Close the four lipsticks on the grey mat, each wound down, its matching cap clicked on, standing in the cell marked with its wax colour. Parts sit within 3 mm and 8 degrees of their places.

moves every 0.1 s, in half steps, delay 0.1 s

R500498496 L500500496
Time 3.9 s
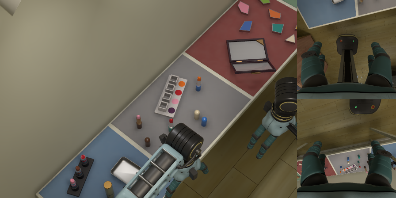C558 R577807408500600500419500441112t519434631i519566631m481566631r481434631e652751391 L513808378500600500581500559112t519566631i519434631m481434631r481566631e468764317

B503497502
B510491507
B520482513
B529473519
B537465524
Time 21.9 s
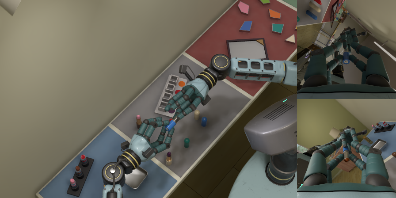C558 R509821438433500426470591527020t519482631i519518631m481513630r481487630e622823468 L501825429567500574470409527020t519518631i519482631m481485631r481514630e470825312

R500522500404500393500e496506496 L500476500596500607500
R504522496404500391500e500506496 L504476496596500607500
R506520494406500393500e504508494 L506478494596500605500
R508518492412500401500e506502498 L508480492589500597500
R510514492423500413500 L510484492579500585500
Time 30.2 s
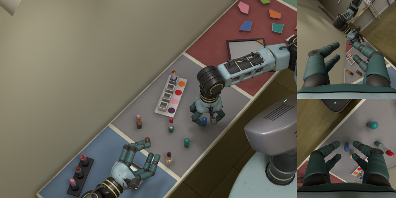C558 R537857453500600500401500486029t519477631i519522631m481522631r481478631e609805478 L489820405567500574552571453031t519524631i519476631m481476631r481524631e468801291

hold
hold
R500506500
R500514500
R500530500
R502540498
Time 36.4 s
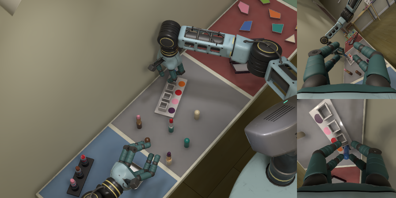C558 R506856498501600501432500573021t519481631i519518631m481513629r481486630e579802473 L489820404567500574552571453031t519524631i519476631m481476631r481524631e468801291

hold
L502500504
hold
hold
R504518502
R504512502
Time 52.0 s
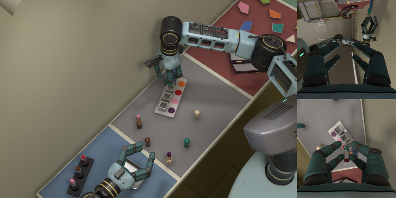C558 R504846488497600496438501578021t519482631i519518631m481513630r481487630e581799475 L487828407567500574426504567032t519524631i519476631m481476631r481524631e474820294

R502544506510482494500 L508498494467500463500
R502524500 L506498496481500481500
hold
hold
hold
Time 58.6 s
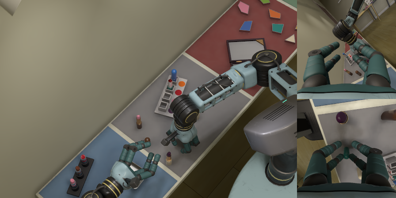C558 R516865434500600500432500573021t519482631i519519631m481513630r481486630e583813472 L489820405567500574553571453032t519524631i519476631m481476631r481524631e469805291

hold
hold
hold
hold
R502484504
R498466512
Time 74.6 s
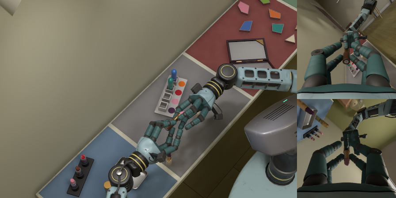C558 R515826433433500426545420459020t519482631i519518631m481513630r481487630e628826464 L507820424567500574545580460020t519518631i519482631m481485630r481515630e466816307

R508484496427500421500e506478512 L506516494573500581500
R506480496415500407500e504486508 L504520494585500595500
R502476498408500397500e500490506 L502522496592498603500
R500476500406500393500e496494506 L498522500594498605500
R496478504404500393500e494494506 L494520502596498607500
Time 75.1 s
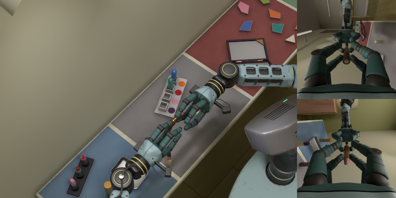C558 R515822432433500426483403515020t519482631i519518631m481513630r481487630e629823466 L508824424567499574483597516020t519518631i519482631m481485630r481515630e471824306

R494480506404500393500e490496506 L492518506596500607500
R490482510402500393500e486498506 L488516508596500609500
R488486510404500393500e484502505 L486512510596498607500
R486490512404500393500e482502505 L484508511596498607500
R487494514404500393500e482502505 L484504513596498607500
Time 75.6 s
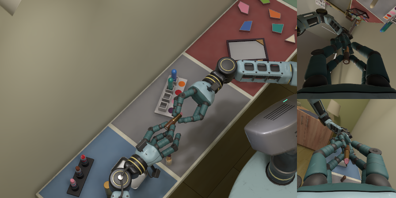C558 R513819435433500426429470564020t519482631i519518631m481513630r481487630e626822468 L505828426567500574429530564020t519518631i519482631m481485630r481515630e477833309

R485500515404500393500e482502505 L484498513596498607500
R487504514404502393500e484502505 L484494513596500607500
R486508512404500393500e484504503 L486490510596500607500
R488512510404500391500e486508500 L486486510596498607500
R490516508404500391500e488504500 L490482508596498607500
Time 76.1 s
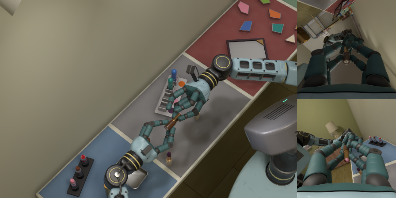C558 R510820438433499426444567549020t519482631i519518631m481513630r481487630e623823468 L502827429567500574445433550020t519518631i519482631m481485630r481515630e482839315

R492520506404500391500e490504500 L492478506596498607500
R496522504406500393500e494506498 L496476502596500607500
R500522500406500393500e498510494 L498476498598500607500
R504522498406500393500e502508494 L502476496598500607500
R508520494406500393500e504506496 L506478494596500605500
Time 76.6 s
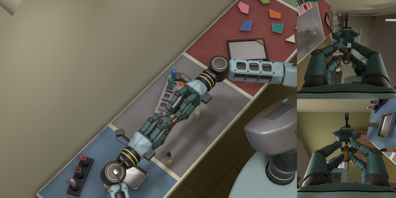C558 R509824438433499426514598486020t519482631i519518631m481513630r481487630e621825468 L501822430567500574515402486020t519518631i519482631m481485630r481515630e487843319

R510518494412500401500 L508480492588500599500
R510514492423500413500 L508484490577500587500
R508508492442500434500 L508488490560500566500
R506504494458500453500 L506492492542500545500
R506502496477500475500 L504496494523500525500
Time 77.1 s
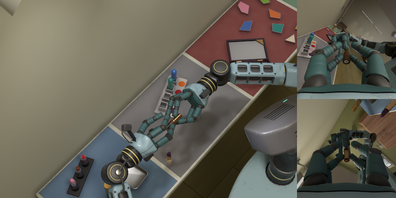C558 R510827437433500426561556444020t519482631i519518631m481513630r481487630e623823468 L502819429567500574562444444020t519518631i519482631m481485630r481515630e490846320

hold
hold
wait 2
Lm500508497r500492497
Lm500499500r500499500
Lt500502500i500498500m500498500r500502500
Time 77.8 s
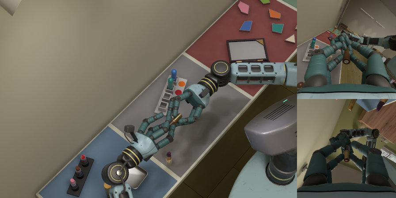C558 R510827437433500426564550442020t519482631i519518631m481513630r481487630e623822469 L503819428567500574564450442020t519518631i519482631m481485630r481516630e490846320

L498498496t500505500i500495500m500496500r500504500
L489498484t500505500i500495500m500494500r500507500
R500498500 L477498471t500504500i500496500m500494500r500507500
R500496504506500502500 L456500446
R500492512516500503500 L435500424498500496500
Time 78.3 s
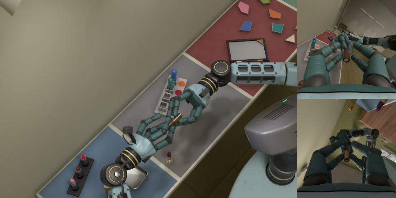C558 R511827437433500426564550442020t519482631i519518631m481513630r481487630e623822469 L500819426567500574564450442030t519523631i519477631m481478630r481522631e490846317

R499484528538498511500 L415502405490500486500i500499500
R498474546561494518500 L402504395477500475500
R494462564585486525500 L404506401460502455500
R491454574603478530500 L413508413446502438500
R489450578613470532500 L434512438433502424500
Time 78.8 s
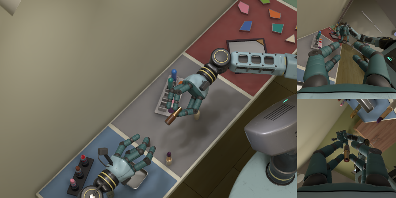C558 R510823446435521427559574469020t519482631i519518631m481513630r481487630e620815473 L482820407567500574554432451032t519524631i519476631m481476630r481524631e486840304

R487452577615460530500 L455514460425500415500
R484466571613450528500 L475516479421500411500
R482482567609442524500 L490518490419500411500
R480508559605432518500 L498518494421500411500
R478530553602424512500e414456507 L504518496421500411500
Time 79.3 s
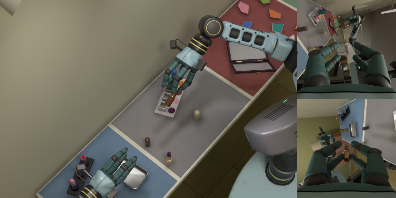C558 R507818462449563442537577552020t519482631i519518631m481513630r481487630e605805478 L474823400567500574500400500032t519524631i519476631m481476630r481524631e482833297

R478552547596416507500 L508518494419500411500
R478566545592408501500 L510516492419502411500
R479576541584402495500 L512514490419502411500
R481584539578400487500 L512512490419500411500
R483590537567402482500 L514508488419500411500
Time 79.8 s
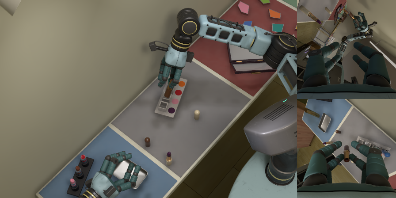C558 R503830473475592471484526595020t519482631i519518631m481513630r481487630e588800477 L475827399567500574443436552032t519524631i519476631m481476630r481524631e478825293

R487594532559408478500 L516504487421500411500
R493590526543424478500 L516502487427500419500
R497580520531444481500 L514500488437500428500
R498562510518466487500 L512498492452500448500
R500544504 L508498494467500463500
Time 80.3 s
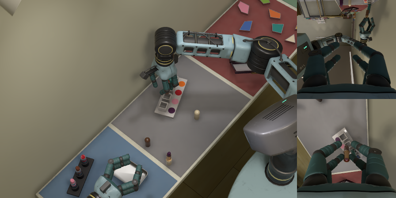C558 R501848480498600498436501577020t519482631i519518631m481513630r481487630e577800473 L478828397567500574426510567032t519524631i519476631m481476630r481524631e476817288

R502524500
L504498498492500490500
hold
hold
hold
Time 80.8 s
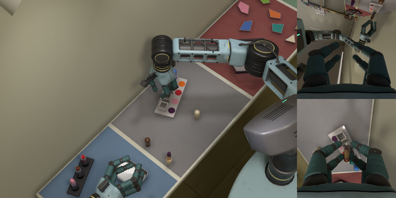C558 R500852480500600500432500574020t519482631i519518631m481513630r481487630e577801473 L478828396567500574428527564032t519524631i519476631m481476630r481524631e476816288

hold
hold
L504498500
R504500500
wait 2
R502502500 L504500500
R502508500
R502516500
R502524500
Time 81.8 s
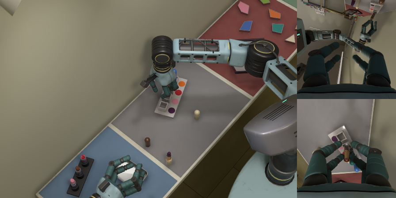C558 R501854480500600500432500574020t519482631i519518631m481513630r481487630e577802473 L478828396567500574428526565032t519524631i519476631m481476630r481524631e476816288

R502530500e502504498
R502532500e502504498
R502526500e498508496
R502518498e498508496
R502508498500498502500
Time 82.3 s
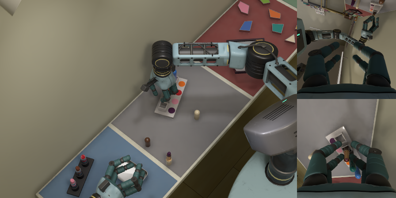C558 R500859480500600500432500574020t519482631i519518631m481513630r481487630e577804472 L478828396567500574428526565032t519524631i519476631m481476630r481524631e476816288

hold
hold
R502500500500500500500
hold
hold
hold
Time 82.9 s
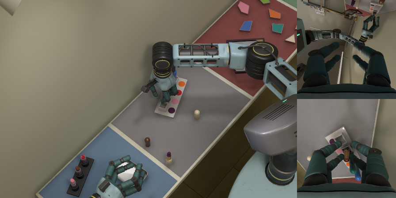C558 R500860480500600500432500573020t519482631i519518631m481513630r481487630e577804472 L478828396567500574428526565032t519524631i519476631m481476630r481524631e476816288

Rm500492497r500508497 L504498500494500494500
Rm500501500r500501500 L506496498488500486500
Rt500498500i500502500m500502500r500498500 L508496496475502473500
R502498500t500495500i500505500m500504500r500496500 L510494494462502457500
R502490498t500496500i500504500m500503500r500496500 L510492492448500444500
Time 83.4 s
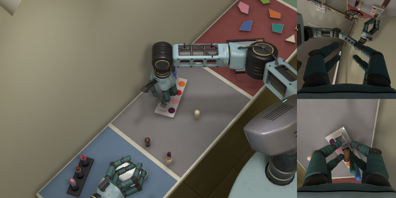C558 R500860480500600500432500573024t519480631i519520631m481516631r481485630e577804472 L479828396567500574433543561032t519524631i519476631m481476630r481524631e475814287

R500476494 L510490492440500432500
R493452474m500504500r500495500 L510488492433500426500
R486434452 L510486492431500424500
R471436419m500503501 L508484494431500422500
R462452391r500498501 L508482494431500422500
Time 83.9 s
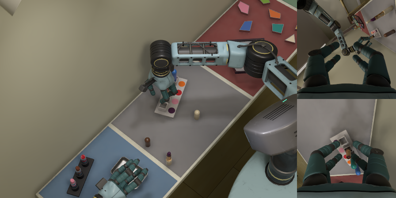C558 R498851473500600500432500573029t519478631i519522631m481520631r481480630e575801472 L481825394567500574469591527032t519524631i519476631m481476630r481524631e474807285

R453472370 L506482496431500422500
R449490358m500501500e430498454 L502482498431500422500
R449508360r500499500e430500448 L500482502431500422500
R453522370e436510444 L500482502431502424500
R464536395e448516450 L500484504438502430500
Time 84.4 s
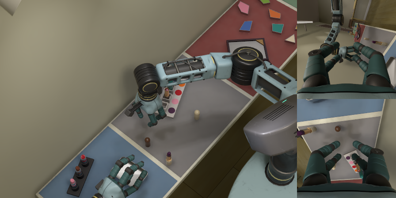C558 R487849446500600500432500573029t519478631i519522631m481522631r481478631e561801463 L481822394567500574524595478032t519524631i519476631m481476630r481524631e473803284

R475544425 L500486504446500438500
R486540456 L498490504458500453500
R495530478 L500494504471500467500
R500518492 L502496502483500483500
hold
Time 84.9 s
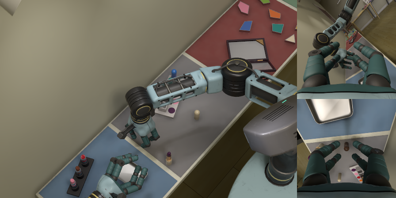C558 R483857435500600500432500573029t519478631i519522631m481522631r481478631e557804457 L480820395567500574551572453032t519524631i519476631m481476630r481524631e472803285

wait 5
R504498502
hold
hold
hold
R502506500
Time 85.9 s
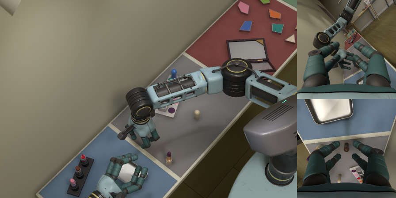C558 R483857436500600500432500573029t519478631i519522631m481522631r481478631e557804458 L480820395567500574552571453032t519524631i519476631m481476630r481524631e472802285

R502514500
R502528500
R502538500
R502538500
R504530500
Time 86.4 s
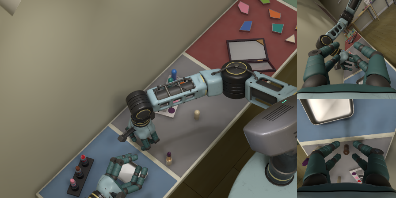C558 R483863436500600500432500573029t519478631i519522631m481522631r481478631e557807457 L480820395567500574552571453032t519524631i519476631m481476630r481524631e472802285

R504518500
hold
hold
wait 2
Rt500504500i500496500m500489500r500511500
Rm500485497r500514497
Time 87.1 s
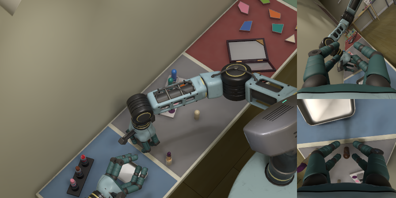C558 R483865436500600500432500573029t519478631i519522631m481522631r481478631e557808456 L480820395567500574552571453032t519524631i519476631m481476630r481524631e472802285

Rm500485496r500515496
Rm500484494r500515495
Rm500484493r500516493
Rm500484493r500516493
hold
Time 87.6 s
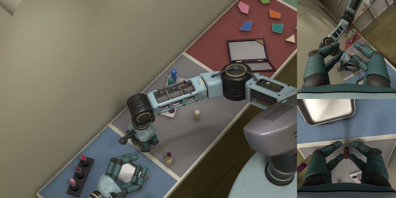C558 R483865436500600500432500573021t519482631i519519631m481513631r481486630e557808456 L480820395567500574552571453032t519524631i519476631m481476630r481524631e472802285

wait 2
R502486502
R504470508502500500500
R511442526504500498500
R520416547506500494500
R529398579508500492500
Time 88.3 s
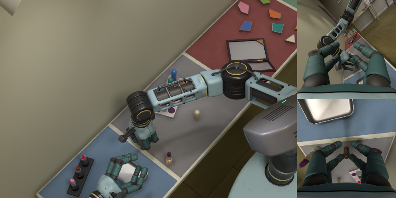C558 R484859438500600501432499573021t519482631i519519631m481513631r481487630e558805458 L480820395567500574552571453032t519524631i519476631m481476630r481524631e472802285

R540396603510500490500
R546414624512500488500e525444537
R551438632513500486500
R549466632513500486500
R546490620512500486500
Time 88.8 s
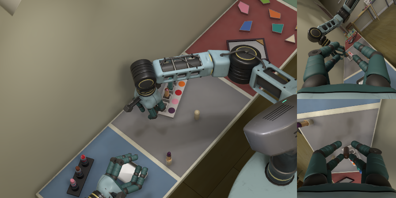C558 R492842461508599508432499573021t519482631i519518631m481513631r481487630e564795466 L480820395567500574552571453032t519524631i519476631m481476630r481524631e472802285

R537510597510500488500
R529522571508500492500
R517526541506500496500
R509522520
R504514506
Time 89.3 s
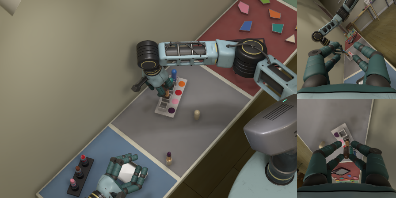C558 R498845478515598514432500573021t519482631i519519631m481513631r481487630e567795468 L480820395567500574552571453032t519524631i519476631m481476630r481524631e472802285

hold
R504502500
R504500500
hold
hold
